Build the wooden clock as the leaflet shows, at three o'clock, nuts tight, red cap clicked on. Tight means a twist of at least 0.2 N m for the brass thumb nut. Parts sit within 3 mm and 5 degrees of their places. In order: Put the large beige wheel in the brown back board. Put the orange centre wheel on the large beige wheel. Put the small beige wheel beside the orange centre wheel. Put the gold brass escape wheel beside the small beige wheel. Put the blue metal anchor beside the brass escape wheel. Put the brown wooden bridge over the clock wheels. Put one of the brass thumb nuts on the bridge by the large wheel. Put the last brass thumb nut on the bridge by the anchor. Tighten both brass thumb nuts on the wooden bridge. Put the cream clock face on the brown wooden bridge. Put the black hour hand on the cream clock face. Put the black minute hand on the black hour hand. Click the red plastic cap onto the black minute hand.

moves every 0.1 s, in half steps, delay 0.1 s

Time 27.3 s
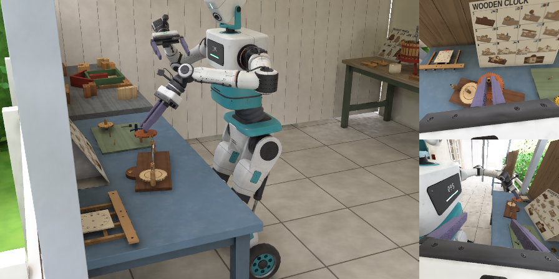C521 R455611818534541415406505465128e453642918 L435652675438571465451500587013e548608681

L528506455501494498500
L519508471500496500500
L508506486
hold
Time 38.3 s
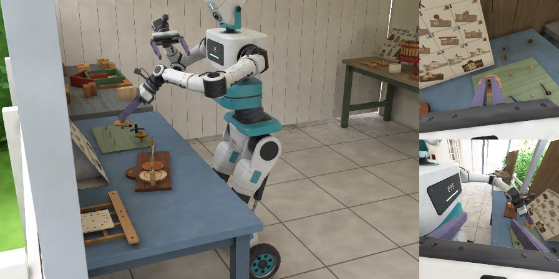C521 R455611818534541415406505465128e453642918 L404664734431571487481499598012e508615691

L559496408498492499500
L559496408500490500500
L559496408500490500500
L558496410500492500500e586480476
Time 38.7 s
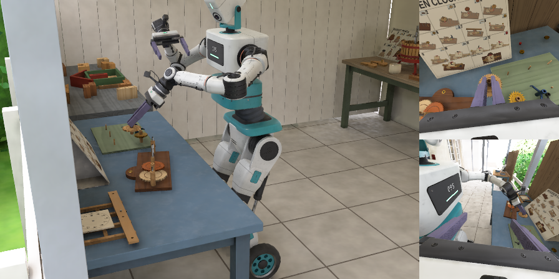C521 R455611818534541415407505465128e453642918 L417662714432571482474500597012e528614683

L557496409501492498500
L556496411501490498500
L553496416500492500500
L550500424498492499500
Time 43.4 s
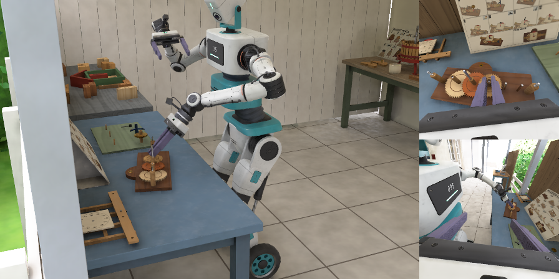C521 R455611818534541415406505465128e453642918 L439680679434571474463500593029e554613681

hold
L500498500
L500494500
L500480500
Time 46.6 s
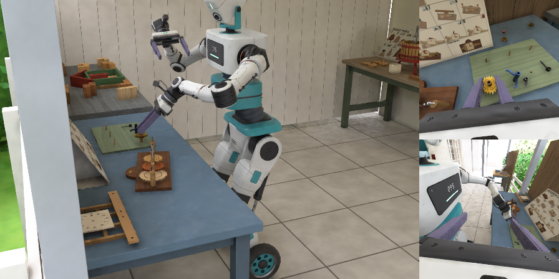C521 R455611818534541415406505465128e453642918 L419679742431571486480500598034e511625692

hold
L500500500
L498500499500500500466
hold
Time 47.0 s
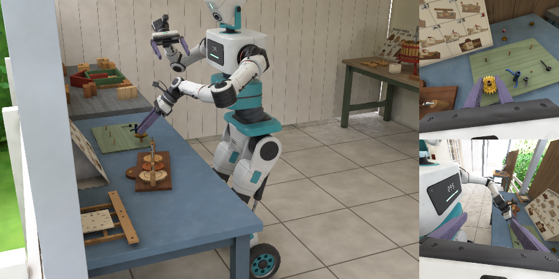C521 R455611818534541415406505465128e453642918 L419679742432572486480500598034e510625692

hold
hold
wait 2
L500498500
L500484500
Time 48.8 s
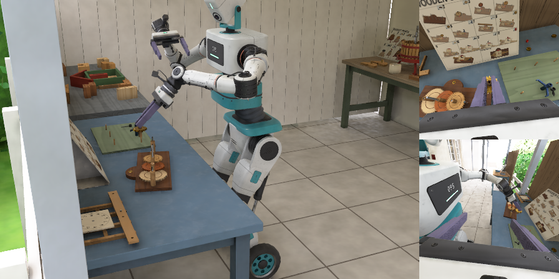C521 R455611817534541415406505465128e453642918 L425661707433571479469500595013e534612682

L551492426498492499500
L548496438500492500500
L540502452500494500500
L528510466
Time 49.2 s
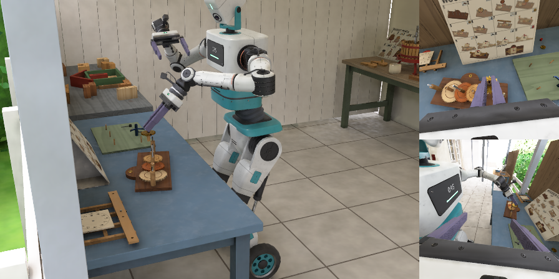C521 R455611817534541415406505465128e453642918 L435660695434571475464500593013e546610681

L518514479500498500500
L508510491
hold
L500500500
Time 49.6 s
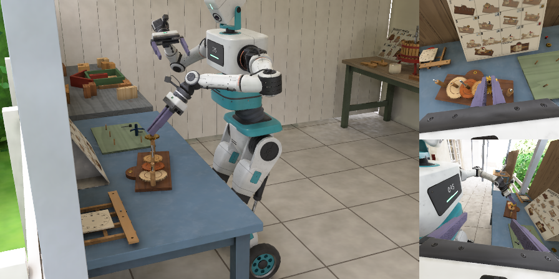C521 R455611817534541415406505465128e453642918 L438662691435571474463500593013e552610681

L500500500
hold
L500504500501500498500
L498508499
L498510499
L500510500
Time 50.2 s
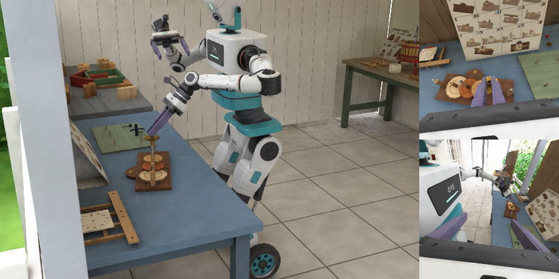C521 R455611817534541415406505465128e453642918 L438663691435572475463500593013e551611681

L500510500
L499510502
L499512502
L500512500
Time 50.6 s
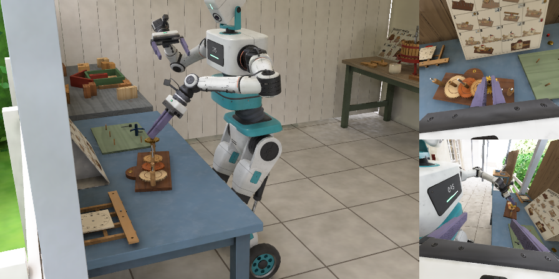C521 R455611817534541415406505465128e453642918 L438666691435572475463500593013e551611681

L500510500
L502510501
L502510501
L500512500
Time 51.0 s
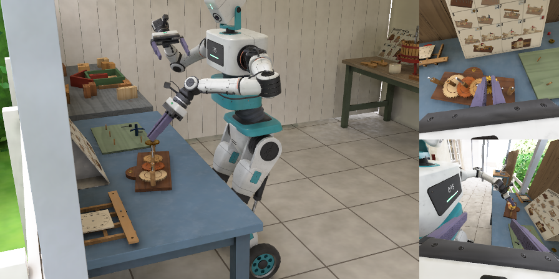C521 R455611817534541415406505465128e453642918 L438668691435572475463500593013e551612681

L500512500
L500510500
L500510500
L500510500
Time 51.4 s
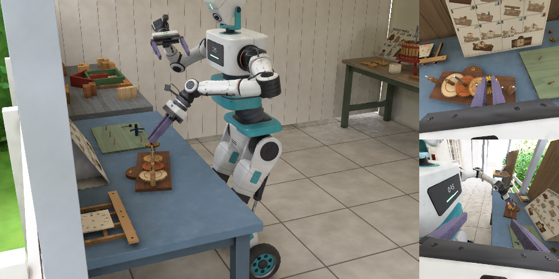C521 R455611817534541415406505465128e453642918 L438671691435572475463500593013e551613681

L500510500
L500510500
L500512500
L500512500
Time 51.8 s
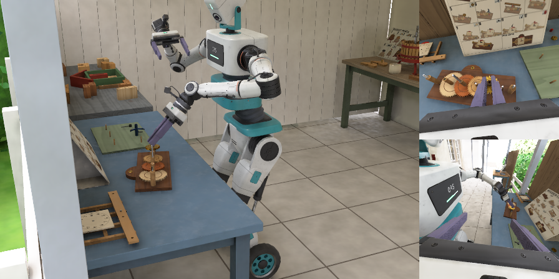C521 R455611817534541415406505465128e453642918 L438673691435572475463500593013e551613681

L500510500
L500510500
L500512500
L500512500
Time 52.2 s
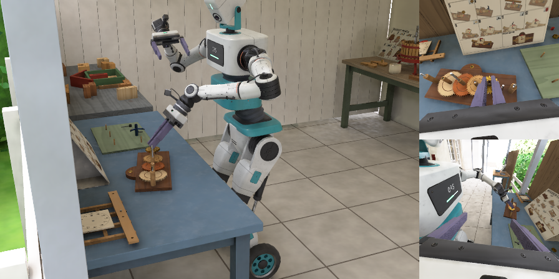C521 R455611817534541415406505465128e453642918 L438675691435572475463500593013e550614681

L499510502
L499510502
L499510502
hold
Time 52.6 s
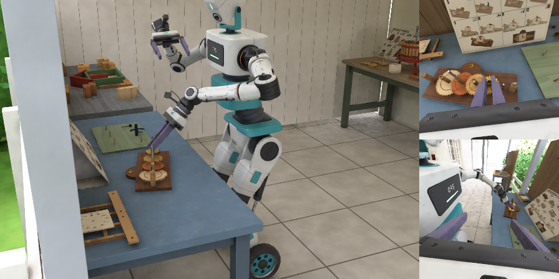C521 R455611817534541415406505465128e453642918 L438678691435572474463500593013e550615681

hold
R488514486502502501460 L500502500500500500517
R476528470504502502460 L500500500
R465542455506504502460 L499488502
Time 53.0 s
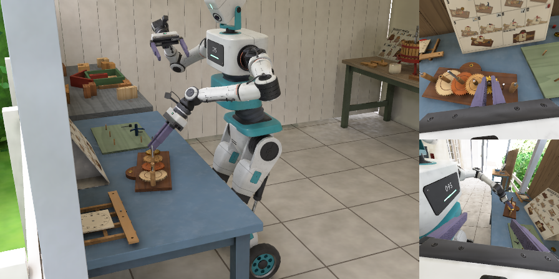C521 R453614814533542416406505466128e452642916 L438678691435572474463500593013e550615681

R456552444507506503500 L502470501e503482499
R452556440507508505500 L516450494500504500500
R451558437507508505460 L532440487501510498500
R451560437507508503460 L549440482501516498500
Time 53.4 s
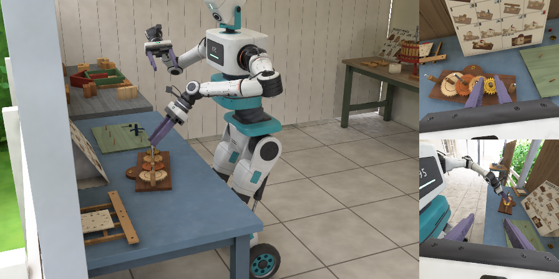C521 R443626802529547417405504470067e447645908 L441669690435572477466500594030e556610681

R447560436508508506467 L560444478501520498500
R447562436508508506500 L569446475502524496500
R448562438507508505500 L573446472502526496500
R448560438507508505500 L572450474501526498500
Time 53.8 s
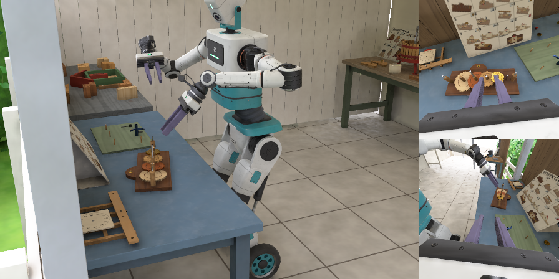C521 R432640788523553418403503474034e443648898 L456656684433574488483500599030e576605686

R446560438509508504500 L569454475501524498500
R446560438509510504500 L561460479500520496500
R446560438508510506500 L551466483500518496500
R447558440507508505500 L539476486501514498500
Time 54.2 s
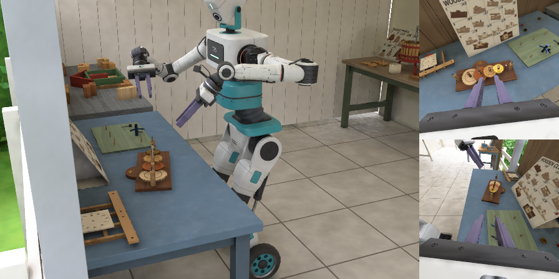C521 R421653774517559421402502480034e440649886 L469647680434575499499500600030e588604692

R451556446507506505500 L527484488501510498500
R465554461505506504500 L516494494
R478554475e510516476
R489546491502504501500e514520488
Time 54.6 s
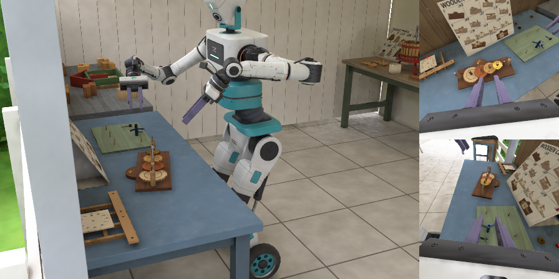C521 R413665765514562423402500482034e440651877 L473645679434575502503500600030e590603694

R496534498e512514498
R498518499e506508502
hold
hold
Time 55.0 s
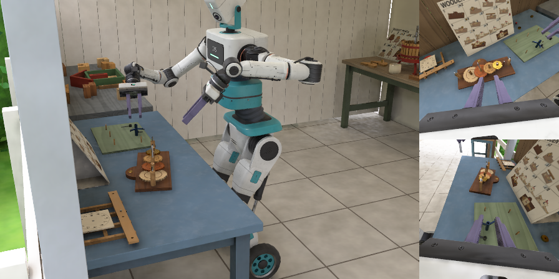C521 R412670765513562423401500484034e441653877 L473645679434575502503500600030e590603694

R500500500
R500502500
R502514496
R501526492
R502532490
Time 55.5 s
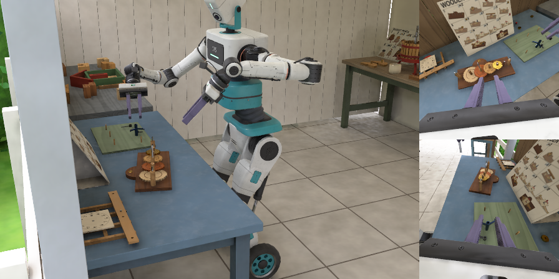C521 R413672764513562423401500484034e442654876 L473645679434575502503500600030e590603694

R500530489
R501526492
R501520494
R502510496
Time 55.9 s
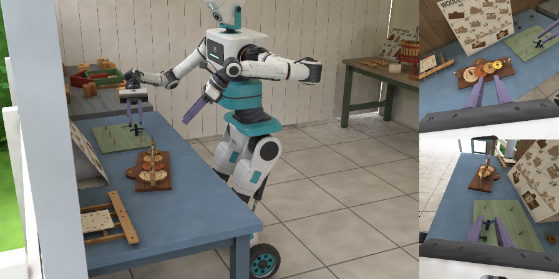C521 R413678762513562423401500484034e443655875 L473645678434575502503500600030e590603694

hold
R500500500
hold
R500500500500500500466
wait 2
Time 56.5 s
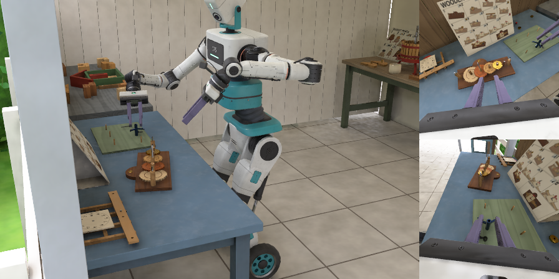C521 R413679762513562423401500484034e443656875 L473645679434575502503500600030e590603694

hold
hold
hold
R498496499
R498482499
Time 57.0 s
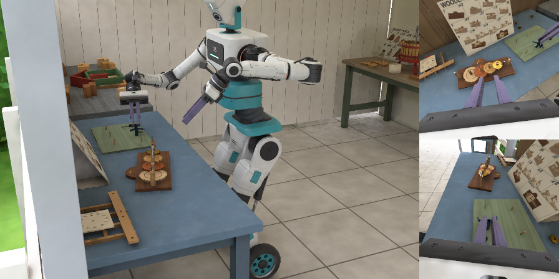C521 R413679762513562423401500484013e443656875 L473645679434575502503500600030e590603694

R500466500
R500454500
R502448494
R510452472500502500500
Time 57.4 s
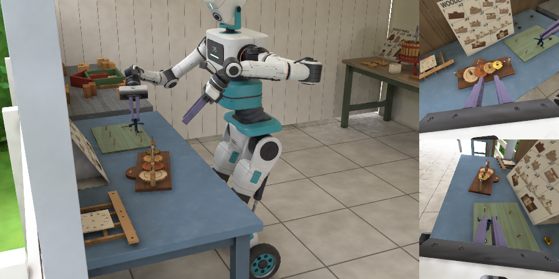C521 R413671762513562423401500484013e442653875 L473645679434575502503500600030e590603694

R522460449500506500500
R529470432500508500500
R531474424499510502500
R534478417499510502500
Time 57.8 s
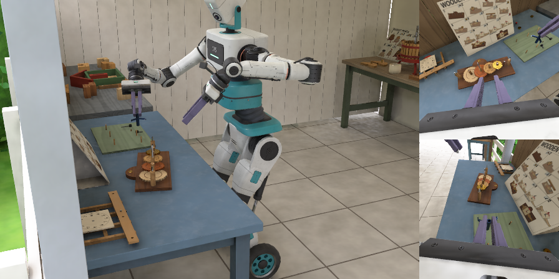C521 R419662748508563423401500489013e439649864 L473645678434575502503500600030e590603694

R536480411498510499500e508494425
R537482409498512499500e514492421
R538482407500512500500e517486420
R538484407499512502500
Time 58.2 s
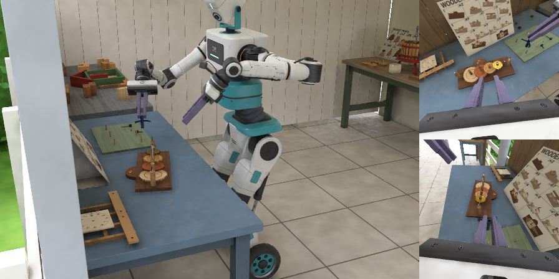C521 R427658728503563422400500497013e441647847 L473645679434575502503500600030e590603694

R537486409499512502500
R537490414500510500500
R534496421498510499500
R528508429497508501500
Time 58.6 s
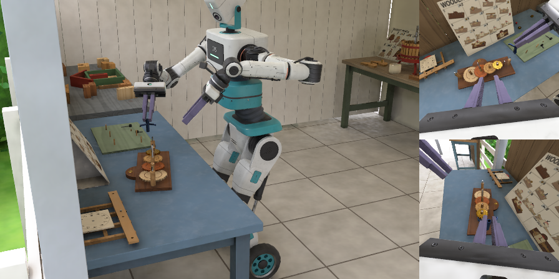C521 R435656709496563422400500505013e447642831 L473645678434575502503500600030e590603694

R523518442499508502500e517478460
R514526462e507484479
R505528483e501494494
R502518496e499500502
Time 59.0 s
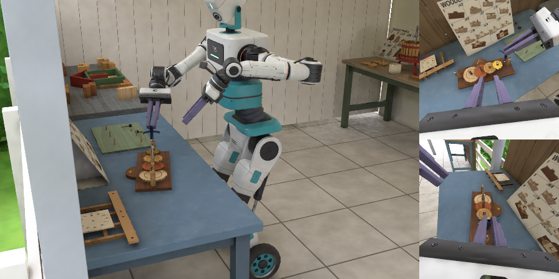C521 R439661700493562422400500508013e449638825 L473645678434575502503500600030e590603694

R500504500e499500502
hold
hold
hold
R500504500501502498500
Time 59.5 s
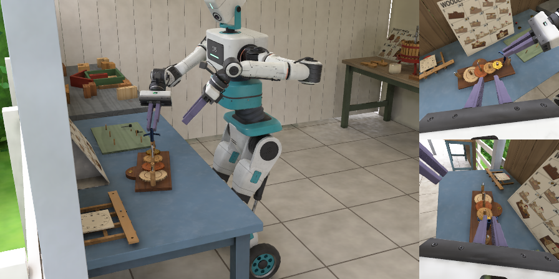C521 R439662700493562422400500508013e449638825 L473645679434575502503500600030e590603694

R500508500
R501512498
R500512500
R500512500
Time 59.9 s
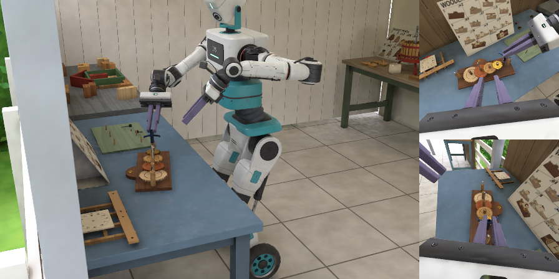C521 R439664700493563422400500509013e450639825 L473645678434575502503500600030e590603694

R500510500
R500510500
R499512502
R499512502
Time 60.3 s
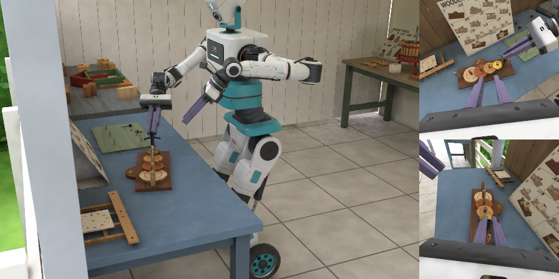C521 R439666699493562422400501509013e450640825 L473645678434575502503500600030e590603694

R500512500
R500512500
R500512500
R499510502
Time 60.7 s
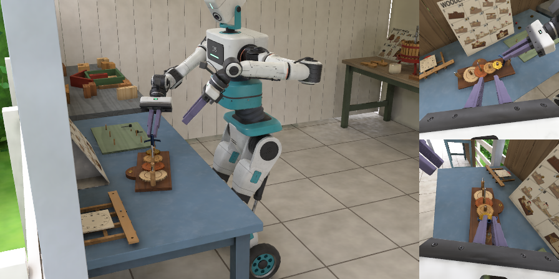C521 R439669699493562422400500509013e451641825 L473645678434575502503500600030e590603694

R499512502
R500512500
R500512500
R500510500
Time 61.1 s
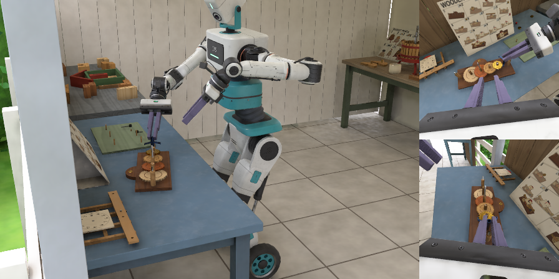C521 R439671699493562422400500509013e451642826 L473645678434575502503500600030e590603694

R499510502
R499512502
R500512500
R498512499
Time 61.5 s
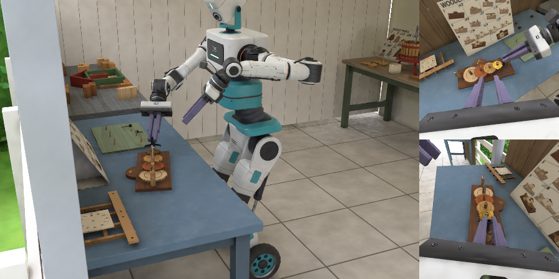C521 R439674699493562422400500509013e452643826 L473645678434575502503500600030e590603694

R500510500
R499512502
R499512502
R499516502
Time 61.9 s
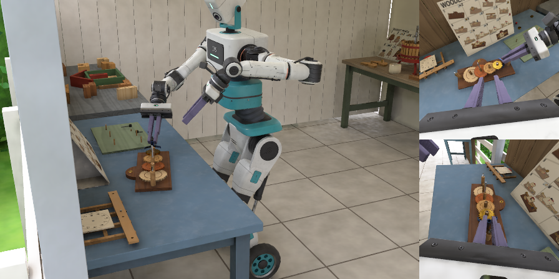C521 R439675699493562422400500509013e452644826 L473645679434575502503500600030e590603694

R499522502
R500500500
R499500502
hold
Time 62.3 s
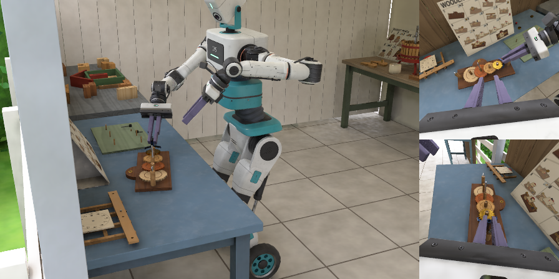C521 R439675699493563422400500509013e452644826 L473646678434575502503500600030e590603694

hold
hold
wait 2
Re483482504
Re471464507
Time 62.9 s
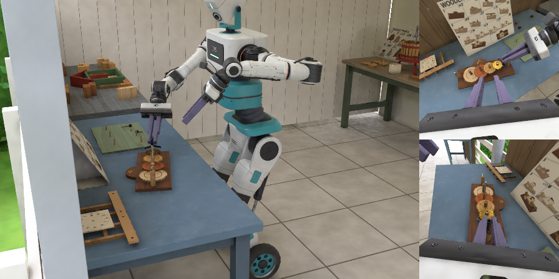C521 R439675699493562422400500509013e451642826 L473645678434575502503500600030e590603694

Re469458506
Re472458503
Re475456502
R499500502502496501500e482462501
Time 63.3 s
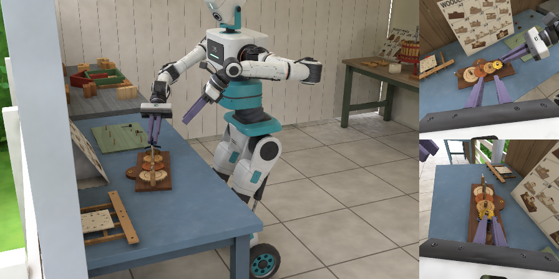C521 R439675699493562422400500509013e444633827 L473645679434575502503500600030e590603694

R499496502500488500500e490480502
R499496502500480500500
R501498503499472502500
R499498502499470502500
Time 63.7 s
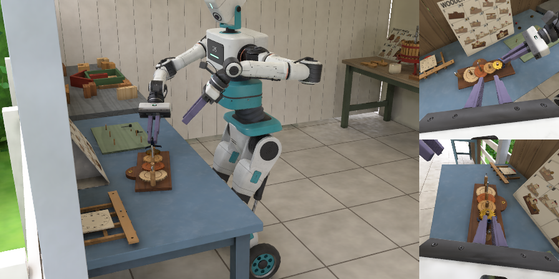C521 R439675700502563422400501498012e443630827 L473645678434575502503500600030e590603694

R499498502499472502500
R499498502499476502500
R501500503499482502500
R499500502501490503500
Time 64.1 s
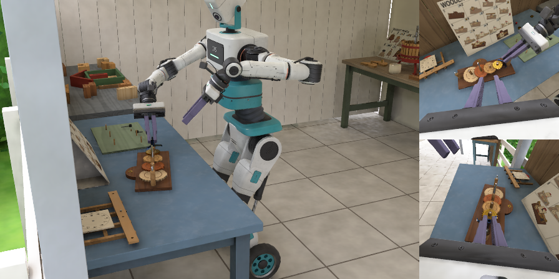C521 R439674700517562423402500478012e446631824 L473645678434575502503500600030e590603694

hold
R499500502
R499500502500500500500
hold
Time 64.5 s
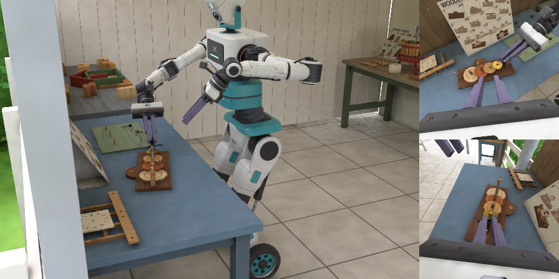C521 R439674700519562424403499475012e446630824 L473645678434575502503500600030e590603694

hold
R497498501502508501500
R497496501502516501500
R497496501500524500500
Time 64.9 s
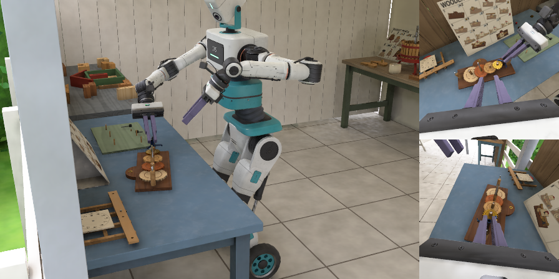C521 R439674700516563424402499479012e445630825 L473645678434575502503500600030e590603694

R498496499500530500500
R498498499500532500500
R500498500500530500500
R499500502500528500500
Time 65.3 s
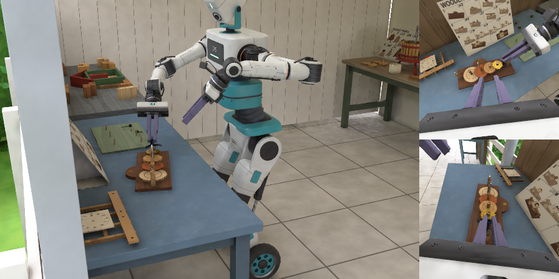C521 R439674700500563422400498498012e442628827 L473645679434575502503500600030e590603694

R499500502501524498500
R500500500501518498500
R500500500500512500500
R500500500500506500500
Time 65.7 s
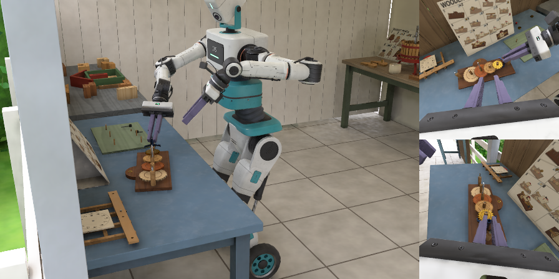C521 R438673700487563423401499516012e443628827 L473645678434575502503500600030e590603694

hold
hold
R500498500
R500496500
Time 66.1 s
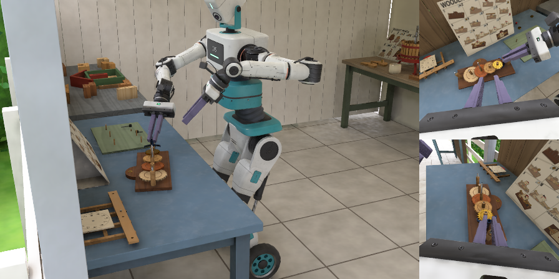C521 R438673700485563424402499519012e443628826 L473645679434575502503500600030e590603694

R500496500
R499498502502502501500
R499502502
R499506502
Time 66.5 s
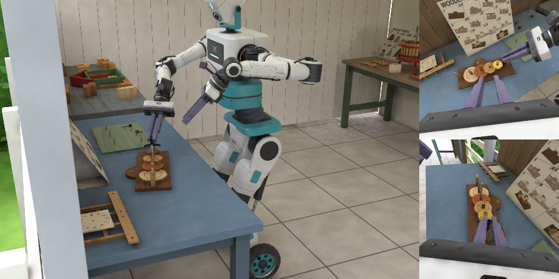C521 R438673700484563424402498519012e443628826 L473645678434575502503500600030e590603694

R499512502
R499514502
R500512500
R499514502
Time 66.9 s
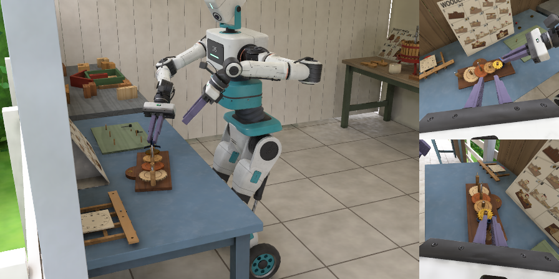C521 R438675700484563424402498519012e444629826 L473645679434575502503500600030e590603694

R499518502
R499522502
R499500502
hold
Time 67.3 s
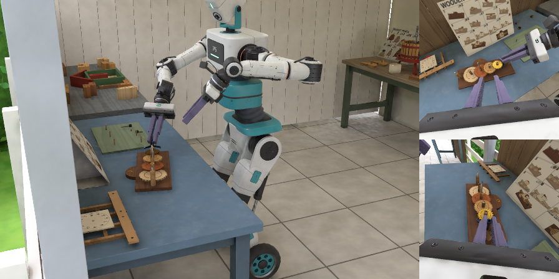C521 R438675700484563424402498519012e444629826 L473645679434575502503500600030e590603694

hold
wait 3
R499500502
R499498502
R499496502500502500500
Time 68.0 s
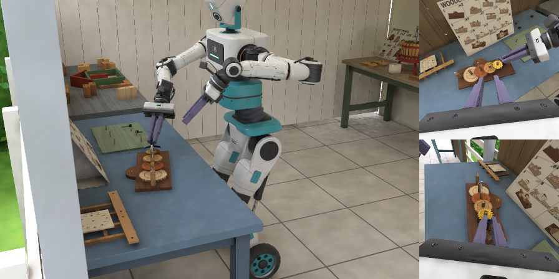C521 R438675700484563424402498519012e444629826 L473645678434575502503500600030e590603694

hold
R499500502
R499506502
R499510502
